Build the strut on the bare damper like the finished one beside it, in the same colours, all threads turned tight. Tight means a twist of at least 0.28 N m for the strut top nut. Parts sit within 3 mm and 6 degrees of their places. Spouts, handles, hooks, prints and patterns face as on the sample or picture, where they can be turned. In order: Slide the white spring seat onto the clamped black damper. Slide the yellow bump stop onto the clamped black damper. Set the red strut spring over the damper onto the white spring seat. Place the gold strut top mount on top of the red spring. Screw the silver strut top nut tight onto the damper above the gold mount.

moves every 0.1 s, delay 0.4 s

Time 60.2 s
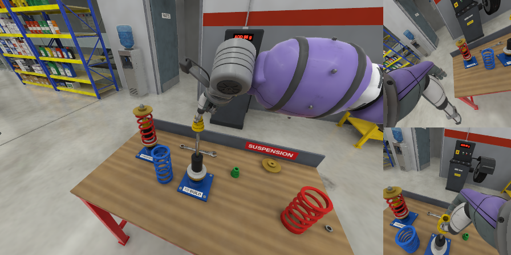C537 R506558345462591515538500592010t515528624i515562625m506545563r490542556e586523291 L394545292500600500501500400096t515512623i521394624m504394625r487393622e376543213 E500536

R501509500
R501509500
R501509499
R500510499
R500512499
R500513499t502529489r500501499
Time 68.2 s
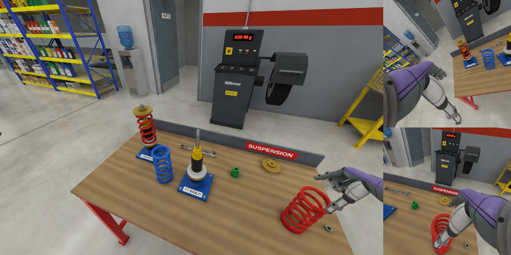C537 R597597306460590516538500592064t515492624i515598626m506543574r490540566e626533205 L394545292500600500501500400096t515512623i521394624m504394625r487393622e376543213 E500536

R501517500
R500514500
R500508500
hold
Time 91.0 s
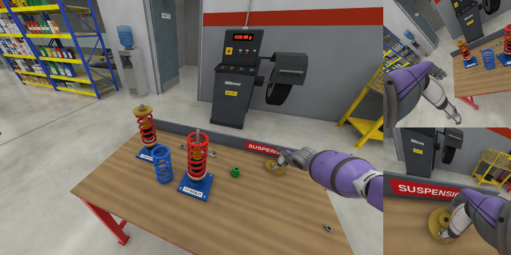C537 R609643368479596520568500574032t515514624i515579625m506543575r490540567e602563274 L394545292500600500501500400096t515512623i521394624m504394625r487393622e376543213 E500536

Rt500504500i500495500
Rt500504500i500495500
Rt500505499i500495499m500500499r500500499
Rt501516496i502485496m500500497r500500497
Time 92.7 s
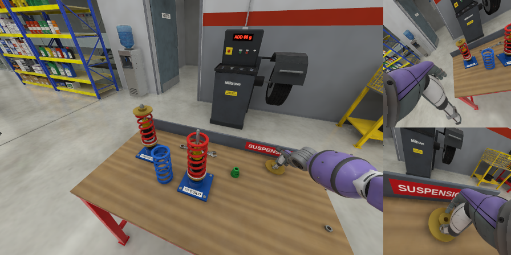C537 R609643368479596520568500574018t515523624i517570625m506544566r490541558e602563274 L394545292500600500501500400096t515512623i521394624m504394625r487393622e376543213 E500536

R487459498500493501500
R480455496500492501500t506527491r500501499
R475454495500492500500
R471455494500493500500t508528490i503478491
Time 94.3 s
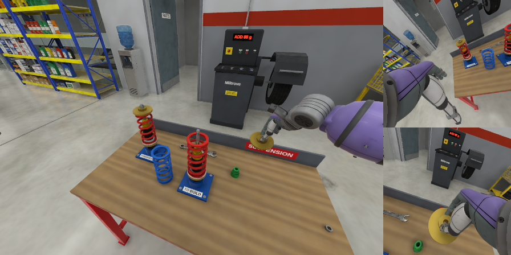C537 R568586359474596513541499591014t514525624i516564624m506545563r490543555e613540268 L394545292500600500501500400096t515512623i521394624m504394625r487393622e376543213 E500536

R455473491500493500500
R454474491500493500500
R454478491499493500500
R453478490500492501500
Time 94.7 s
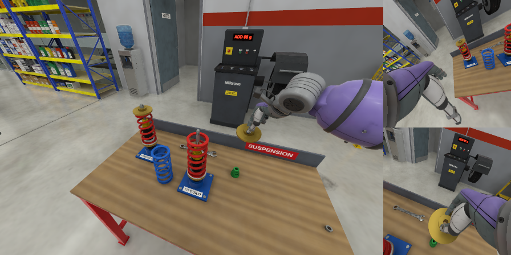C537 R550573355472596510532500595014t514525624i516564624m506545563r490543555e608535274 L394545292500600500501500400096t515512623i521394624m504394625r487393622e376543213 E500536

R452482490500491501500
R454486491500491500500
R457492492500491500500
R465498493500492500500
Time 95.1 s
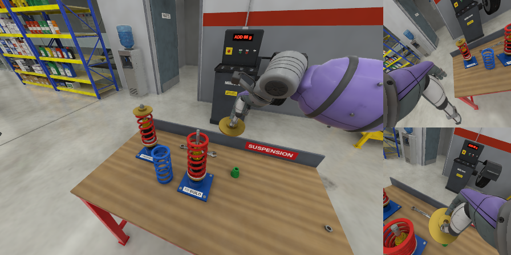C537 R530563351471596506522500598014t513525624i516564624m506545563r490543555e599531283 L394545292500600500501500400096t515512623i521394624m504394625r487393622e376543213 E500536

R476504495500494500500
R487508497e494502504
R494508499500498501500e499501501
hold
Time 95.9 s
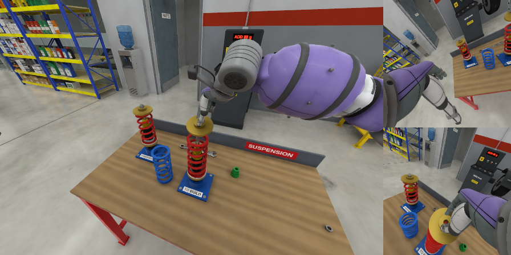C537 R506561346470595501504500600014t513525624i516564624m506545563r490543555e588529291 L394545292500600500501500400096t515512623i521394624m504394625r487393622e376543213 E500536

hold
R500500501495500500500
R499501503491500501500
R499501504489500502500
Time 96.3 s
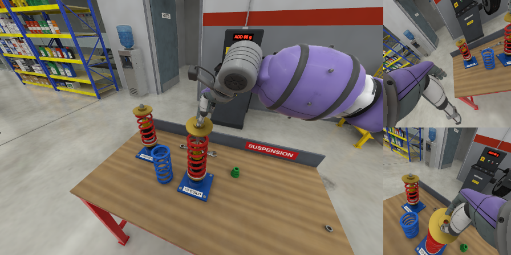C537 R506561346470595501504500600014t513525624i515564624m506545563r490543555e588529291 L394545292500600500501500400096t515512623i521394624m504394625r487393622e376543213 E500536

R499502504488500502500
R499502503490500502500
R500501503492500501500
R500500502
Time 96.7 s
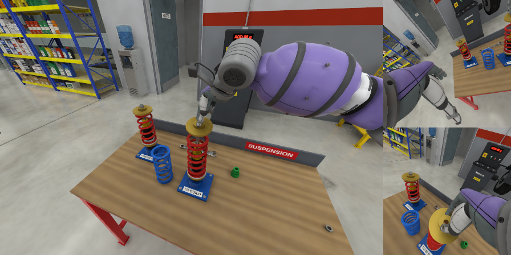C537 R506561346469595493504509600014t513525624i515564624m506545563r490543555e586529292 L394545292500600500501500400096t515512623i521394624m504394625r487393622e376543213 E500536

hold
hold
hold
hold
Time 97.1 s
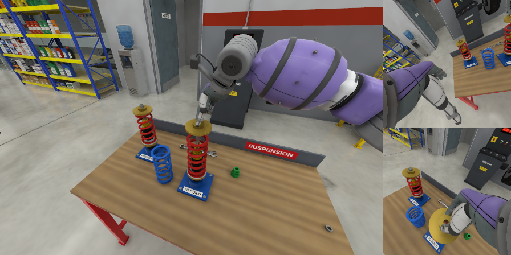C537 R505562347467592480504523597014t513525624i515564624m506545563r490543555e583529293 L394545292500600500501500400096t515512623i521394624m504394625r487393622e376543213 E500536

R500502500
R500505500500500501500
R500507500
R500506500500500501500
R500507499
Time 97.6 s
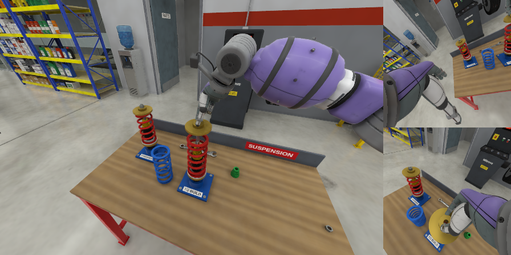C537 R505562347467592480504523597014t513525624i515564624m506545563r490543555e583529293 L394545292500600500501500400096t515512623i521394624m504394625r487393622e376543213 E500536

R500509500
R500511500
R500512500
R500511500
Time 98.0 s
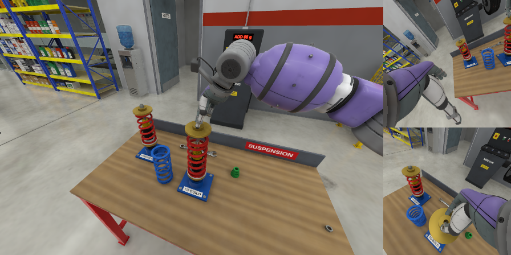C537 R505565347466592480503523597014t513525624i515564624m506545563r490543555e584531293 L394545292500600500501500400096t515512623i521394624m504394625r487393622e376543213 E500536

R500509500
R500507500
R500506500
R500506500
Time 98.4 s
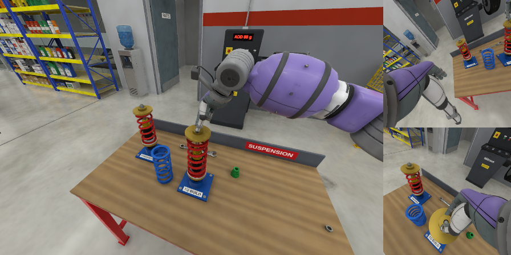C537 R505570347466592480503523597014t513525624i515564624m506545563r490543555e584534293 L394545292500600500501500400096t515512623i521394624m504394625r487393622e376543213 E500536

R500505500
R500503500
hold
hold
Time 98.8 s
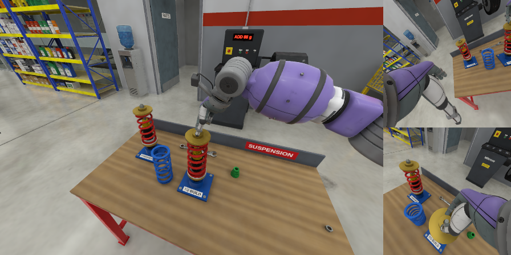C537 R505573347466592480503523597014t513525624i515564624m506545563r490543555e585535293 L394545292500600500501500400096t515512623i521394624m504394625r487393622e376543213 E500536

hold
hold
Rt503516496i502489497
R500500499501500500500t499500500i500499500
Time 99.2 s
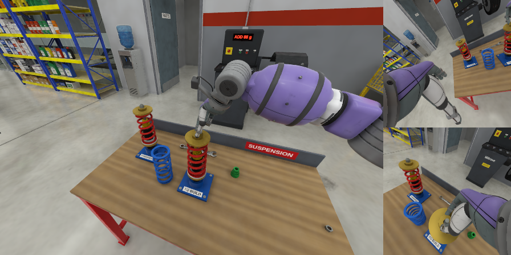C537 R505574347466592480503523597014t514525624i515564624m506545563r490543555e585536293 L394545292500600500501500400096t515512623i521394624m504394625r487393622e376543213 E500536

R500499499503500500500t500499500i500501500
R500498499505500500500t500498500i500502500
R500497498508500500500t500498500i500502500
R500496498511500500500t500497500i500502500
R500496498513500500500t501492500i500509501m500499504r500498504
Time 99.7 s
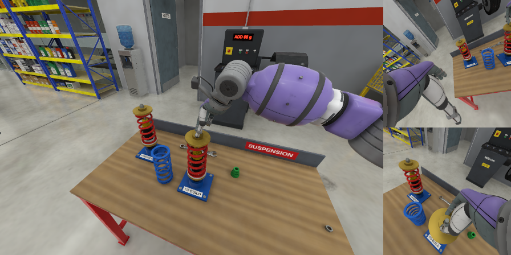C537 R505574347466592481503521598016t513524624i515565625m506545563r490543555e585536292 L394545292500600500501500400096t515512623i521394624m504394625r487393622e376543213 E500536

R500497498512500499500t501488500i500515501m500498507r500497506
R500498499t501490500m500498508r500498508
R499499500502500500500m500500506
Rm500501504r500500504
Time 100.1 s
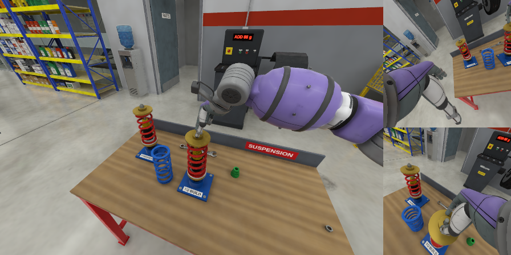C537 R505572347466594495503506600021t514521624i515569625m506545564r490543556e588536291 L394545292500600500501500400096t515512623i521394624m504394625r487393622e376543213 E500536

R500500500t501500500m500501503r500500503
hold
hold
hold
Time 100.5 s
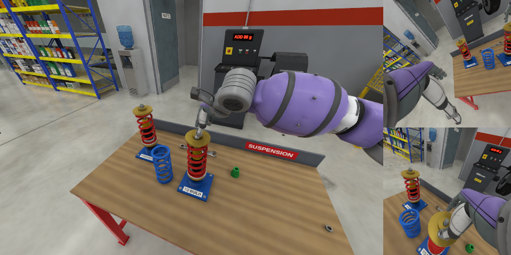C537 R505572347466594501503500600036t514511624i515582626m506543572r490541564e589536290 L394545292500600500501500400096t515512623i521394624m504394625r487393622e376543213 E500536

R501501500
hold
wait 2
Rt500499500i500502500
Rt500494501i500508501
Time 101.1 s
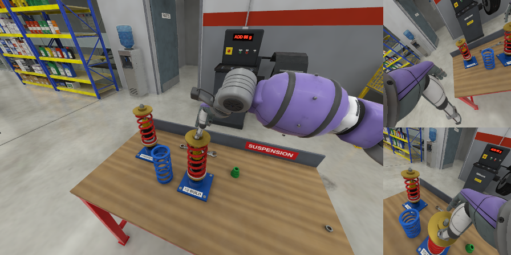C537 R505572347466594501503500600036t515511624i515582626m506544574r490540566e590536290 L394545292500600500501500400096t515512623i521394624m504394625r487393622e376543213 E500536

Rt500486501i500516500
Rt500481499i500520498
Rt500483498i500516497
Rt500489498
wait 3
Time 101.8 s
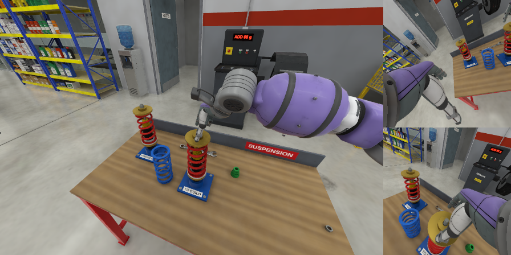C537 R505572347466594501503500600061t515496625i515600625m506544574r490540566e590536290 L394545292500600500501500400096t515512623i521394624m504394625r487393622e376543213 E500536

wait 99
R502492500t500503501i500491502
R504483500t500509502i500485502
R506476499t500511501i500484497
R509475498500501500500t500512501i500488493
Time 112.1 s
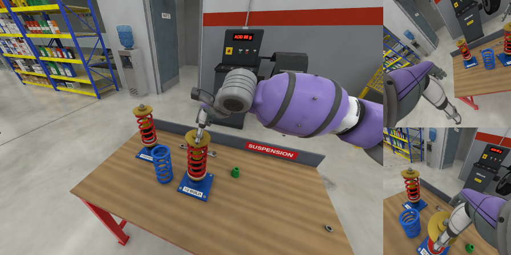C537 R505572347466594501503500600072t515488623i515606624m506544574r490540566e590536290 L394545292500600500501500400096t515512623i521394624m504394625r487393622e376543213 E500536

R515480495500504498500t500509498i500489486
R521489492500506497500t500509493i501489486
R531498488500508497500t500511485i501489489
R541505484499510496500t501511484i502490495e527497479
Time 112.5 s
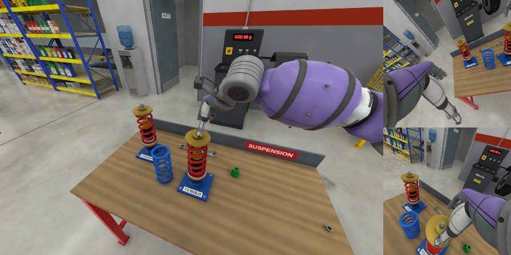C537 R508563347466594501504500600051t515499625i515587622m506544574r490540566e591532289 L394545292500600500501500400096t515512623i521394624m504394625r487393622e376543213 E500536

R546511481499511496500t501510488i501496499e529499475
R547515480499510496500t501511494i500496500
R546519481498509496500t499503499i500496499r500500499
R545522482498509496500t500501499i500498500r500499500
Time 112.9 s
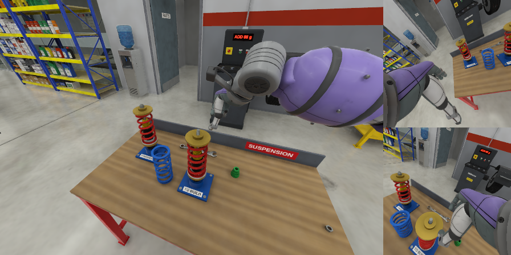C537 R521562342471596505516500599031t516513612i516573607m506544574r490540566e599530283 L394545292500600500501500400096t515512623i521394624m504394625r487393622e376543213 E500536

R545524482499508496500t500502500
R545526481498508497500r500500501
R544526482498508497500
R543527482499508497500t500503499i500497499r500501499
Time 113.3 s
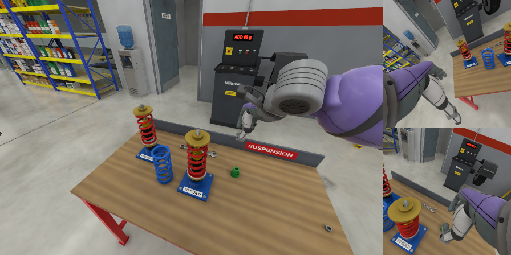C537 R541569334477597507530500595021t516520607i517569607m506544574r490540566e611533271 L394545292500600500501500400096t515512623i521394624m504394625r487393622e376543213 E500536

R541528483499507497500t501501500i500501500r500500499
R542530483498507497500i500501500
R541530483498507497500r500500501
R540531484498507497500
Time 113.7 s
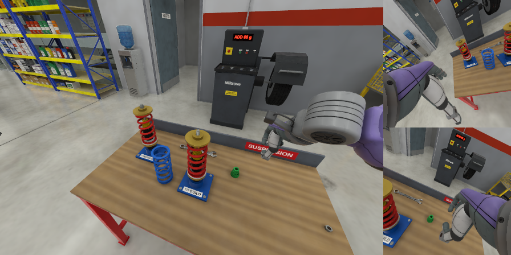C537 R560581327482598508541500591018t516523606i517569607m506544574r490540566e621536255 L394545292500600500501500400096t515512623i521394624m504394625r487393622e376543213 E500536

R540532484499507497500
R539532484499507497500
R539533484498508498500
R538534484498508498500
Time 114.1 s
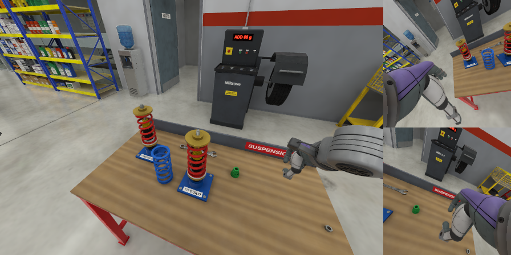C537 R578594319487599507550500587018t517524607i517570607m506544574r490540566e626538241 L394545292500600500501500400096t515512623i521394624m504394625r487393622e376543213 E500536

R537534485498507497500
R538535485498507497500
R537537485498507497500
R536538485498508498500
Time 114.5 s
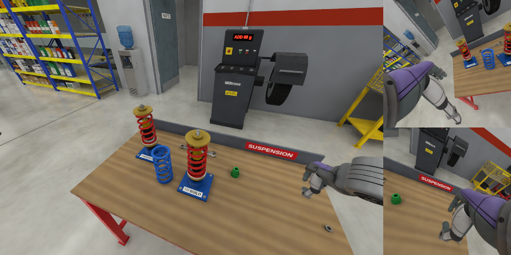C537 R595608313491599506559501580018t517524607i517570607m506544574r490540566e627537231 L394545292500600500501500400096t515512623i521394624m504394625r487393622e376543213 E500536

R534539486498508498500
R533539486498508497500
R528535489498508497500
R523531491498507498500
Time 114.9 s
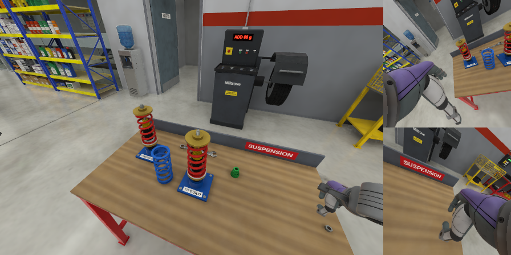C537 R611624306495600503568501574018t517524607i517570607m506544574r490540566e627538228 L394545292500600500501500400096t515512623i521394624m504394625r487393622e376543213 E500536

R516522493499505499500
R510514496499503499500
R505507498
hold
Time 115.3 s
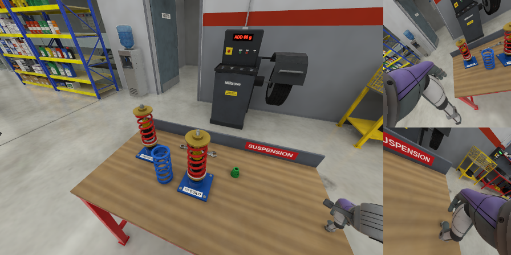C537 R624639301499600500575501566018t517524607i517570607m506544574r490540566e627541232 L394545292500600500501500400096t515512623i521394624m504394625r487393622e376543213 E500536

hold
R500500500
hold
hold
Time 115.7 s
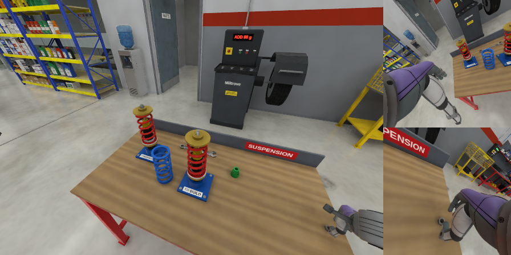C537 R627643300500600500577500564018t517524607i517570607m506544574r490540566e627543233 L394545292500600500501500400096t515512623i521394624m504394625r487393622e376543213 E500536

R500506500
R500512500
R500516500
R499516500
R499514500
R500510500
R500505500
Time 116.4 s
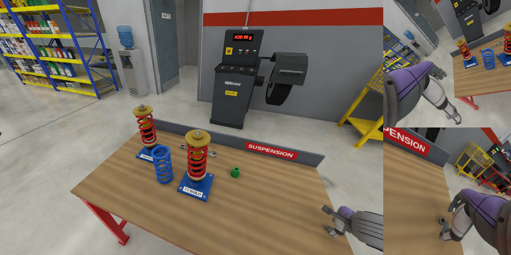C537 R627647300500600500577500564018t517524607i517570607m506544574r490540566e626545235 L394545292500600500501500400096t515512623i521394624m504394625r487393622e376543213 E500536

hold
hold
R500500500
hold
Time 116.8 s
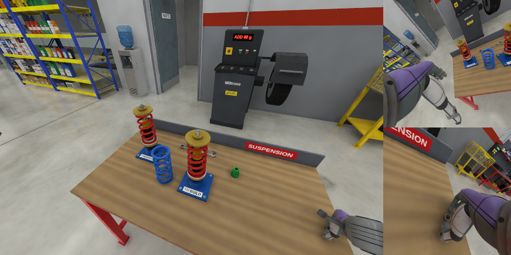C537 R627652300500600500577501564018t517524607i517570607m506544574r490540566e625548237 L394545292500600500501500400096t515512623i521394624m504394625r487393622e376543213 E500536

hold
Rt500505500i500495501
hold
Ri501495500
Rt500502500i501494500
Rt500501500i501494500
Rt500502500i500495500
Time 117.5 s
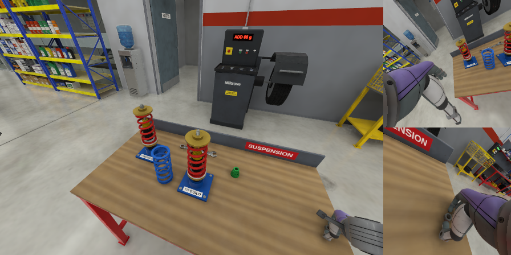C537 R627652300500600500577500564013t517527607i517566608m506544574r490540566e625548237 L394545292500600500501500400096t515512623i521394624m504394625r487393622e376543213 E500536

Ri500499500
Rt500501499i500498499r500500499
Rt500503498i501496497m500500497r500500497
Rt500505497i501493496
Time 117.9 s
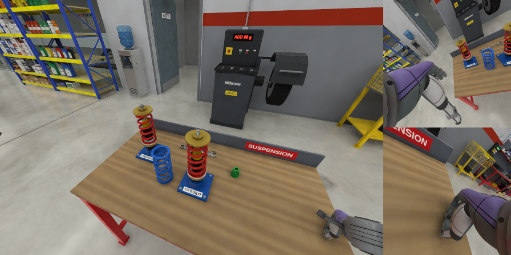C537 R627652300500600500577500564008t517529607i518561609m506544574r490540566e625548237 L394545292500600500501500400096t515512623i521394624m504394625r487393622e376543213 E500536

R500496500i501494497m500500497r500500497
R500488501t500505498i501492497m500500497r500500497
R499478503500497500500m500500497
R497469505500493500500m500500497r500500497
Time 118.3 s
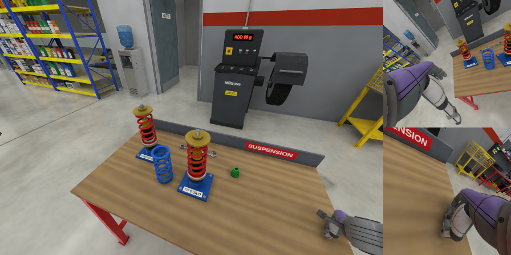C537 R627652300500600500577500564006t517531606i518561608m506544572r490541564e625548237 L394545292500600500501500400096t515512623i521394624m504394625r487393622e376543213 E500536

R494461508500490500500m500500497r500500497
R489455511500489500500
R485454514500488500500m500500497r500501497
R482455516500487500500
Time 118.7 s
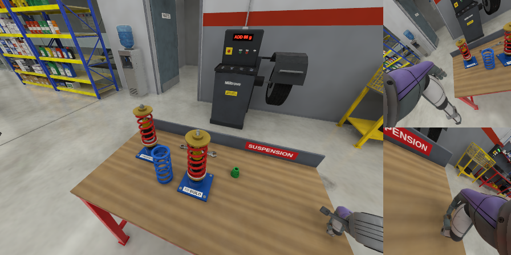C537 R626643301500600500574500567006t517531607i518561609m507544568r490541561e626543233 L394545292500600500501500400096t515512623i521394624m504394625r487393622e376543213 E500536

R479456518500487500500m500500497r500501498
R476459518500487500500
R473461519500487501500m500501498r500501499
R471462520500487501500
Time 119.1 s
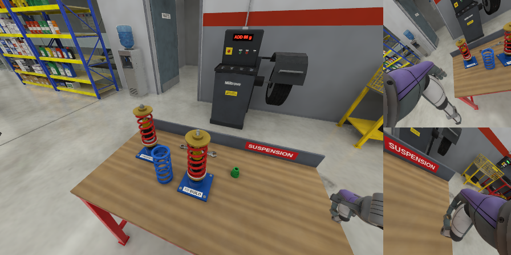C537 R620624307500600500561500579006t517531607i518561609m507544565r490541557e628536226 L394545292500600500501500400096t515512623i521394624m504394625r487393622e376543213 E500536

R469465521500488500500
R466466521500488500500
R464468521500488500500
R464469522500488500500
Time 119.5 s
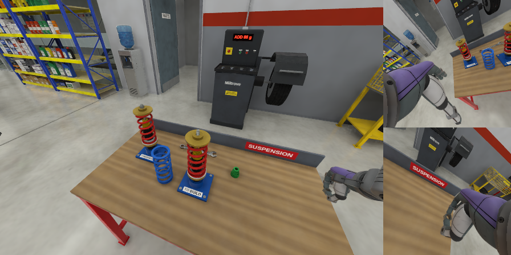C537 R609607315500600500545500589006t517531607i518561609m507545563r490542556e628535227 L394545292500600500501500400096t515512623i521394624m504394625r487393622e376543213 E500536

R463472521500488500500
R461472521500488501500e493502532
R459474521500488501500e492499533
R459476521500488500500
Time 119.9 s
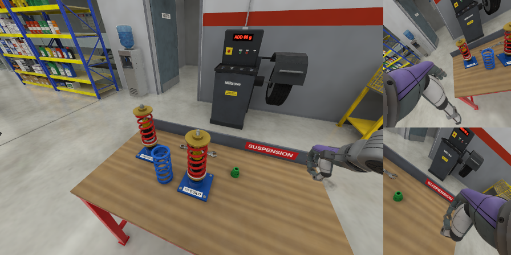C537 R594593324500600500528500596006t517531607i518561609m507545562r490543556e627537236 L394545292500600500501500400096t515512623i521394624m504394625r487393622e376543213 E500536

R458478520500488500500
R457478520500487500500
R457481519500487500500
R454482518501487500500
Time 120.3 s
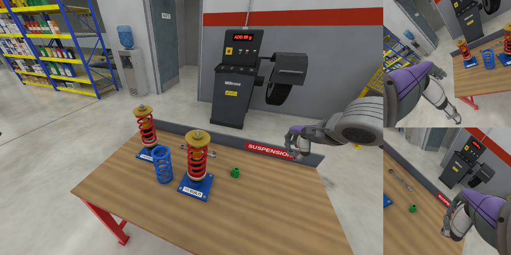C537 R576582332500600500510500599006t517531607i518561609m507545562r490543556e623538250 L394545292500600500501500400096t515512623i521394624m504394625r487393622e376543213 E500536

R453484517501488500500
R453485516500487500500
R453487514500486501500e474493531
R451489513500486501500
